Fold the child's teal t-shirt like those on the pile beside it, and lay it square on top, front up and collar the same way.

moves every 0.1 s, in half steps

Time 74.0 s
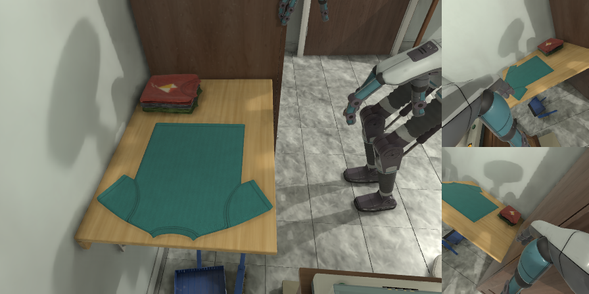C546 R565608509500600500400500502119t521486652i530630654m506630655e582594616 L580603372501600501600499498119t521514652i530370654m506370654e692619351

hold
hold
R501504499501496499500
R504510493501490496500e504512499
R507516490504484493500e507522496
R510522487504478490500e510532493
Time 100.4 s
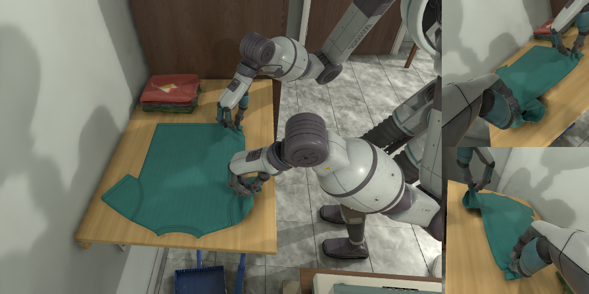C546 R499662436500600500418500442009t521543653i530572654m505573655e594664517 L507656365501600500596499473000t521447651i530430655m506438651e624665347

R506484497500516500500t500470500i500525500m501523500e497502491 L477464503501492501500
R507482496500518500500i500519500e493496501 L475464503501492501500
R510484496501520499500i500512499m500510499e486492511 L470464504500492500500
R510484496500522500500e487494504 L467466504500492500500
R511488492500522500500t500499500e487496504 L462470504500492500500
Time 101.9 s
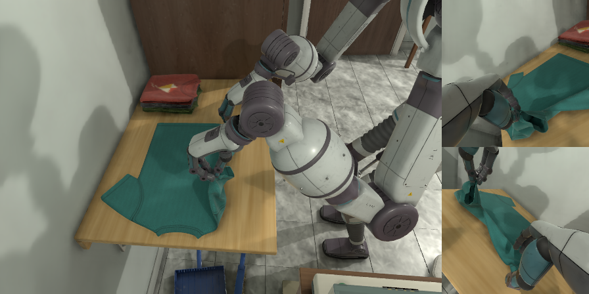C546 R506656431500600500401500484060t521518653i530598654m506598654e587661517 L485641367500600500599500490000t521447651i530430655m506438651e590664348

hold
hold
hold
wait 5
R499502499500494500500t500501500
R499504499500486500500i500499500m500499500
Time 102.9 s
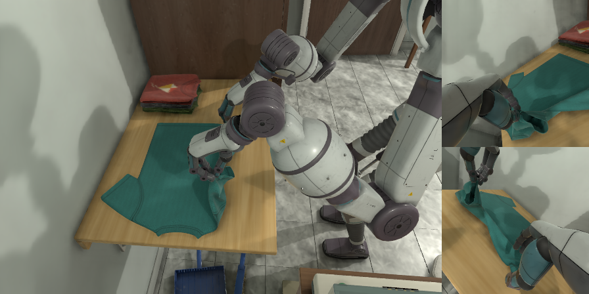C546 R506656431500600500402500482060t521518653i530598654m506598654e587661518 L485641367500600500599500490000t521447651i530430655m506438651e591664348

R496504499500478500500
R494504500500476500500
R493504501500474500500
R492504500500472500500
R492504500500470500500
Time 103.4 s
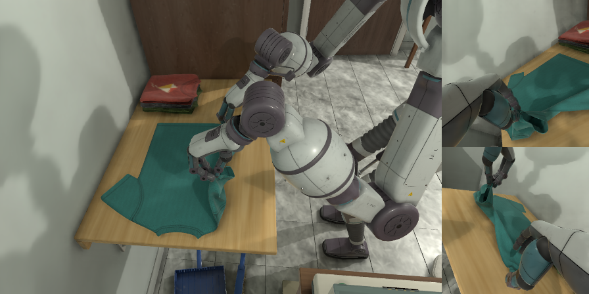C546 R505656431500600501407500462058t521518653i530597654m506597654e585659524 L485641367499600500599500490000t521447651i530430655m506438651e591664348

R493506499499470499500
R493506499497468500500
R492506500497466500500
R493506501499464499500
R494506500499462499500
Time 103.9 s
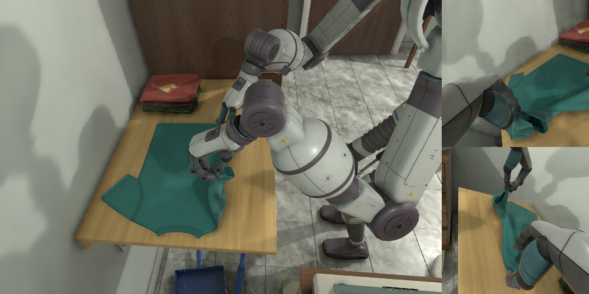C546 R503658431500600501422500437058t521518653i530597654m506597654e581654531 L485641367499600500599500490000t521447651i530430655m506438651e591664348

R493508499500462500500
R500500500500500500500
hold
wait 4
R500504500
R500510500
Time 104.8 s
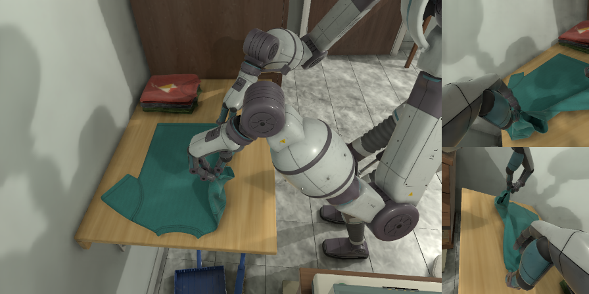C546 R503658430500600501424500435058t521518653i530597654m506597654e581654532 L485641367500600500599500490000t521447651i530430655m506438651e591664348

R500514500
R500510500
R500508500
R500506500
R500508500
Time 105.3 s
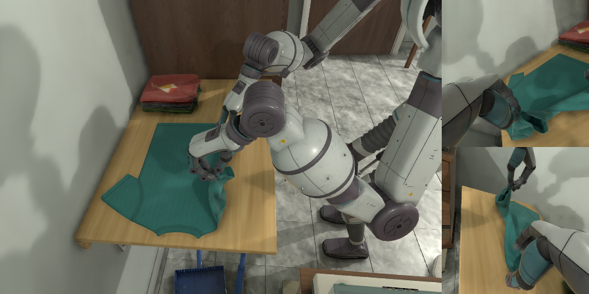C546 R503661430500600501424501435058t521518653i530597654m506597654e582654532 L485641367500600500599500490000t521447651i530430655m506438651e591664348

R500506500
R500508500
R500506500
R500506500
hold
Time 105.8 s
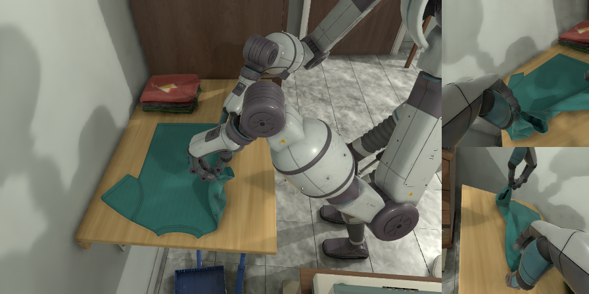C546 R503662430500600501424501435058t521518653i530597654m506597654e583655532 L485641367500600500599500490000t521447651i530430655m506438651e591664348

hold
hold
Re507506490
Re523522466
Re539536442
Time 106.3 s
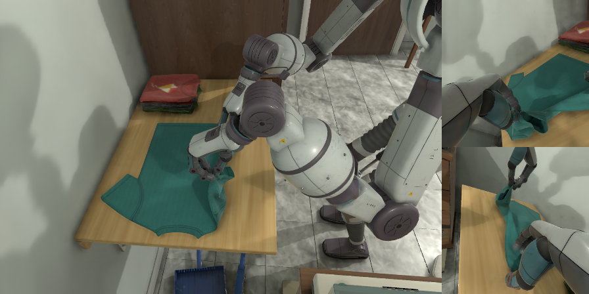C546 R503663430500600500424500435058t521518653i530597654m506597654e585656530 L485641367499600500599500490000t521447651i530430655m506438651e591664348

Re543542430
Re543538424
R500500497e543534421
Re542530417
R500500500e539526420
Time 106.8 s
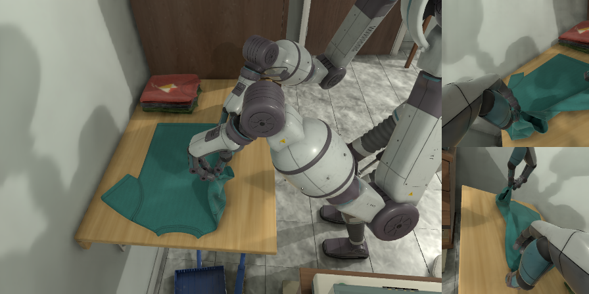C546 R503663430501600500424500435058t521518653i530597654m506597654e596665511 L485641367500600500599500490000t521447651i530430655m506438651e591664348

Re526516446
hold
hold
hold
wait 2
R500500500
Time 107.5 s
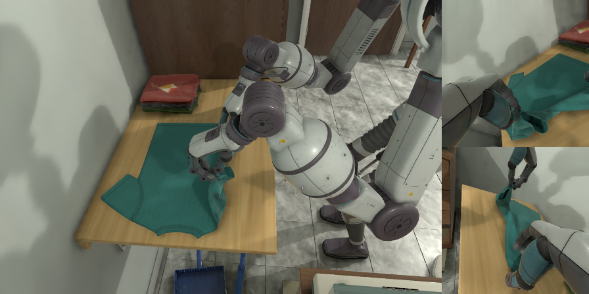C546 R503663430500600501424501435058t521518653i530597654m506597654e599667505 L485641367500600500599500490000t521447651i530430655m506438651e591664348

L500500503
R500500503
hold
hold
hold
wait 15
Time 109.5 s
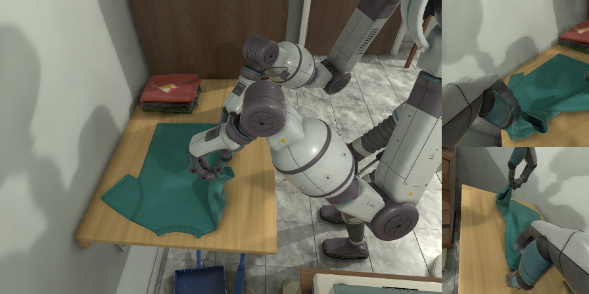C546 R503663431500600501424501435058t521518653i530597654m506597654e599667505 L485641367500600500599500490000t521447651i530430655m506438651e591664348

R499500499500492500500e490494518
R497502500500484500500e477488539
R494504500500478500500e463480559
R496506501499474499500e458476569
R493504501499472499500
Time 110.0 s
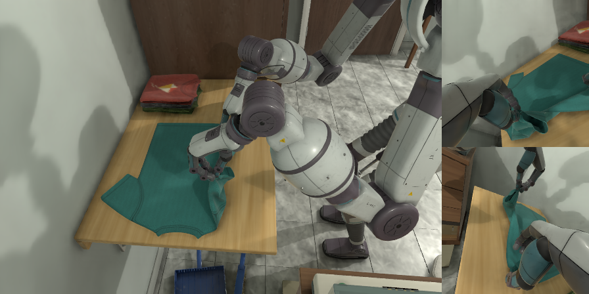C546 R502663430500600501436501423058t521518653i530597654m506597654e593664515 L485641367500600500599500490000t521447651i530430655m506438651e591664348

R494504500497472500500
R497504500499480499500
hold
hold
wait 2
R497500503 L496500504 B499500501
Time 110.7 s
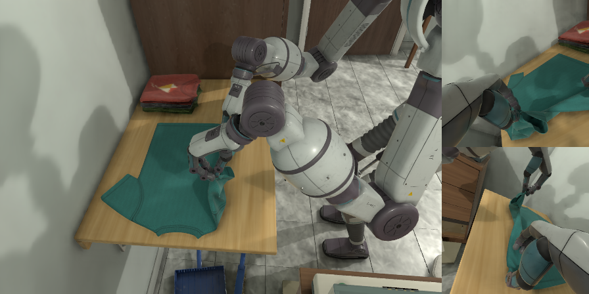C546 R502664431500600501445501417058t521518653i530597654m506597654e589661519 L485641367500600500599500490000t521447651i530430655m506438651e590664348

R494500508500502500500 L490500510500502500500 B498500504
R490500515500504500500 L486500517500504500500 B496500507
R488500523500504500500 L479500524500504500500 B494500510
R486500528500506500500 L473500532500504500500 B492500513
R483500534500506500500 L467498538500506500500 B491499516
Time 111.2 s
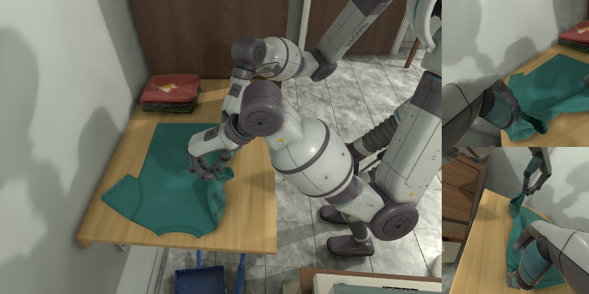C546 R502664431501600500444501417058t521518653i530597654m506597654e589661519 L484641368500600500599500490000t521447651i530430655m506438651e590663348

R478500538500508500500 L464498544500508500500 B489499519
R474500542499508501500 L459500549501508501500 B488499521
R473500546499508501500 L454500553501510501500 B487500523
R474500548501510501500 L453500555501510501500 B487500524
R471498551501510501500 L451500556500510500500 B486500524
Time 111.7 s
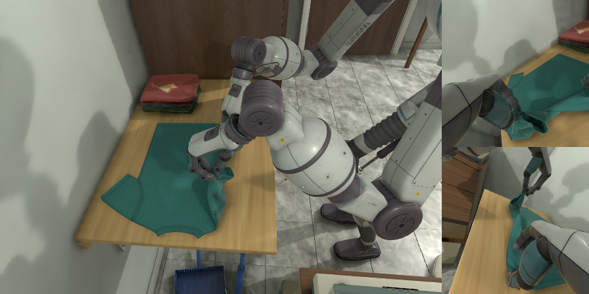C546 R501664431500600500445500417058t521518653i530597654m506597654e589660520 L484641367500600500599500490000t521447651i530430655m506438651e592662348

R473500549500510500500 L450500558500510500500 B486499524
R473500552500510500500 L451498556501510501500e454492531 B486499524
R474500551500510500500 L453498555500508503500e459494532 B486499524
R473500546500508500500 L456500552500508503500 B487499523
R476500541500508500500 L457500548500508500500 B488500521
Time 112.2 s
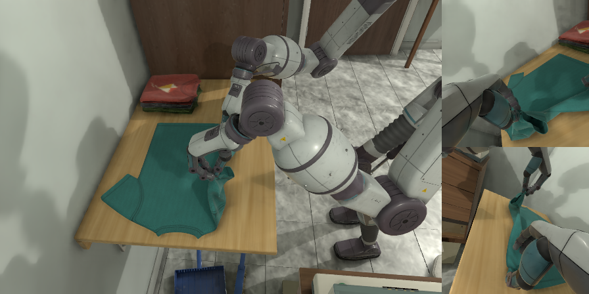C546 R502664431500600500445500417058t521518653i530597654m506597654e589658521 L484641367500600500600500490000t521447651i530430655m506438651e594660350

R477500539500508500500 L461500543500508500500 B489500519
R480500534500506500500 L464500538501506501500 B491500516
R484500527500506500500 L473500529501506501500 B492499514
R487500521 L480498525 B494499511
R491502517 L486502517 B496500508
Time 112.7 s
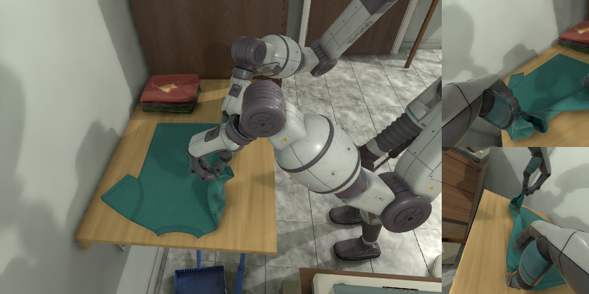C546 R502664430500600500445500417058t521518653i530597654m506597654e589657522 L485641367500600500600500490000t521447651i530430655m506438651e596657350

L491500508
L496500501500502500500
hold
R500500500500502500500
hold
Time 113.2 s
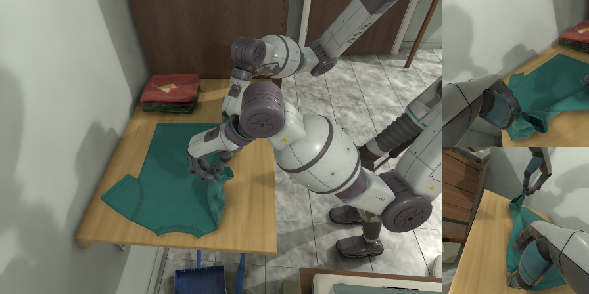C546 R501664430500600500445500417058t521518653i530597654m506597654e589657522 L484641367500600500599500490000t521447651i530430655m506438651e596657350

hold
hold
hold
Re506506489
Re516518465
Re523526446
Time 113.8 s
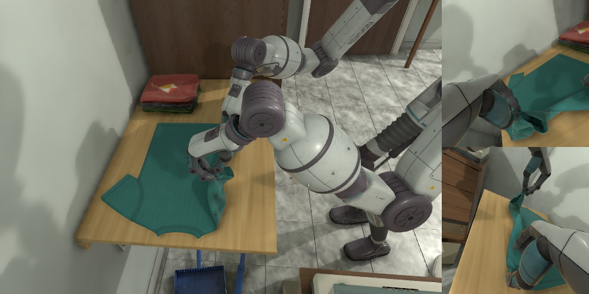C546 R501664430500600500445500417058t521518653i530597654m506597654e590658519 L484641367500600500599500490000t521447651i530430655m506438651e596657350

Re526528438
Re523524438
Re517516455
hold
hold
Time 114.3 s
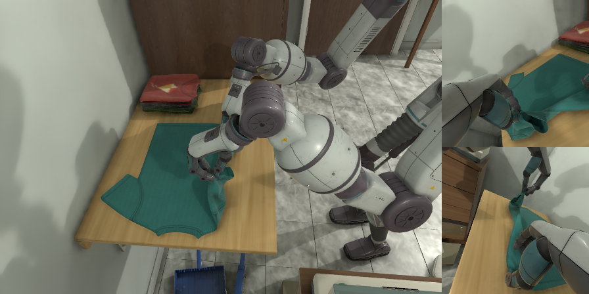C546 R502664430500600499445500417058t521518653i530597654m506597654e596663508 L484641367500600500599500490000t521447651i530430655m506438651e596657350

hold
hold
hold
R497500500500488500500
R496502499500476500500
R494504500500466500500
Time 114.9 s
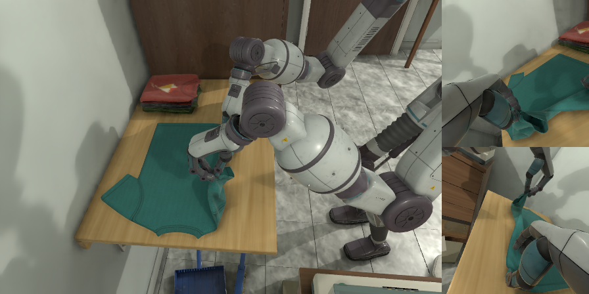C546 R501664430500600500451500413058t521518653i530597654m506597654e593662509 L485641367500600500599500490000t521447651i530430655m506438651e596657350

R494506500500464500500
R494506500500474500500
R497508500500486500500
R500510500499492499500
R500508500499492499500
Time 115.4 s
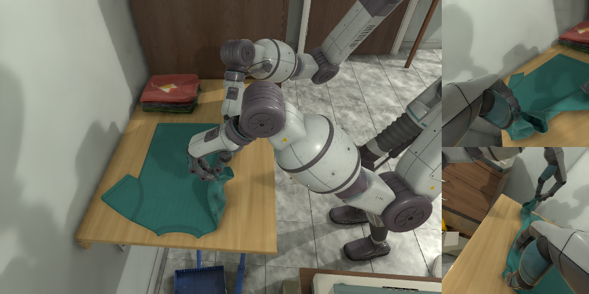C546 R500666430500600500469500405058t521518653i530597654m506597654e589659512 L484641367500600500599500490000t521447651i530430655m506438651e596657350

R499506501500494500500
R500506500500496500500
R500504500
hold
hold
hold
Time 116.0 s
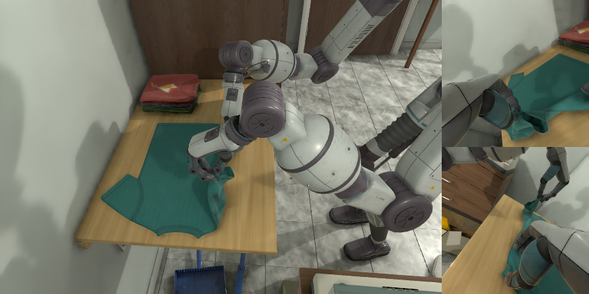C546 R500667430500600500472500404058t521518653i530597654m506597654e588659513 L484641367500600500599500490000t521447651i530430655m506438651e596657350

R500502500
R500508500
R500514500
R500514500
R501510499
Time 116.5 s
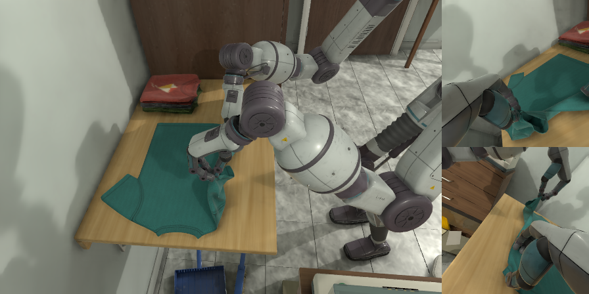C546 R500669430500600500472500404058t521518653i530597654m506597654e589659513 L485641367500600500599500490000t521447651i530430655m506438651e596657350

hold
hold
Rm500501501
R500506500
Rt501501501i501500501
hold
hold
Rt501501500
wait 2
Ri500499499
Rt501505499i500496499m500499499
Rt501508499i500494499m500497499
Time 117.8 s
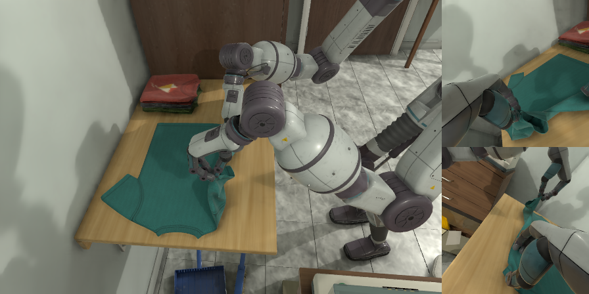C546 R500669430500600500472500404055t521520653i530595654m506596654e589659513 L485641367500600500599500490000t521447651i530430655m506438651e597657350

R500506497t501510499i500494500
Rt501511499i499493500m500496500
Rt501512498i499492499m500495500
R500506500t501511499i500492499m500494500
R499506499t500507499i500494499m500495500
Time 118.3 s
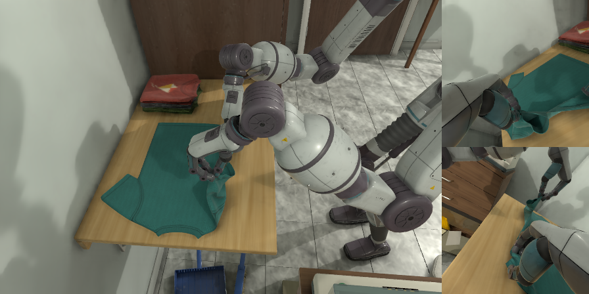C546 R500669430500600500472500404031t522536651i530585653m506589653e589659513 L484641367500600500599500490000t521447651i530430655m506438651e596657350

R499506499t500501500i500497500
Rt499498501m500498501
R500506500t499496502i500500501
hold
Rt500496501
R500508500t500495500i500502500
Rt500493500i500505500m500501500
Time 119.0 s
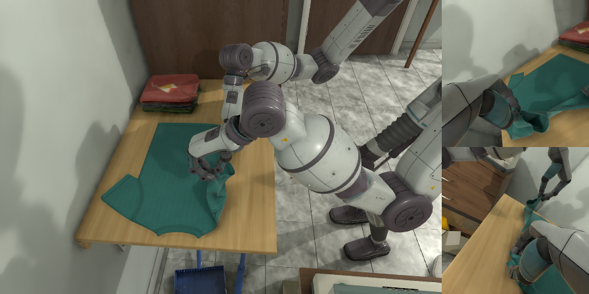C546 R500669429500600500472500404032t522532653i530583654m506587654e589659512 L485641367500600500599500490000t521447651i530430655m506438651e597657350

Rt500494500m500502500
Rt500495501i500506501
R500506500t500496501m500503501
Rt500499501i500503501m500502501
Rt500504499i500499500m500500501
Rt501508499i500497500m500498500
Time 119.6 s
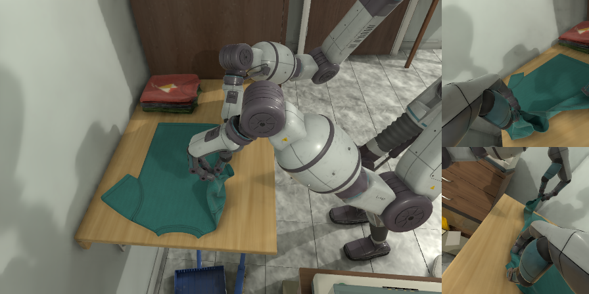C546 R500669429500600500472500404039t521528653i529587654m506588654e589659512 L485641367500600500599500490000t521447651i530430655m506438651e596657350

Rt501510498i500495499m500497499
R500506500t501510498i500494499m500497499
R500506500t501512497i500492498m500495499
R499506499t501513497i500491498m500495499
Rt501512497i500491498m500494499
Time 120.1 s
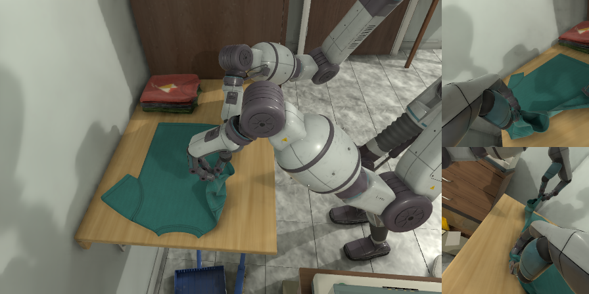C546 R500669429500600500472500404013t523546649i529577652m506582652e589659512 L484641367500600500599500490000t521447651i530430655m506438651e596657350

R499506499t500507499
Rt500501500i500497500
Rt499497502i500500501m500499501
R501506501t499494502i500502501
Rt499493503i500503502m500500502
hold
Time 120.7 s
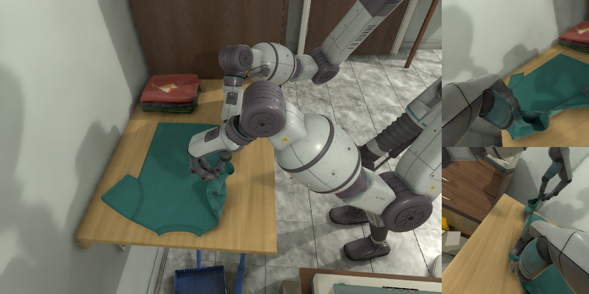C546 R500669428500600500472500404012t522544651i529575652m506578653e589659512 L485641367500600500599500490000t521447651i530430655m506438651e596657350

Rt500496501
Rt500496501i500503501m500501501
R500508500m500500501
R499508499t500496501i501504501
Rt500499501i501502501
R499508499t500501500
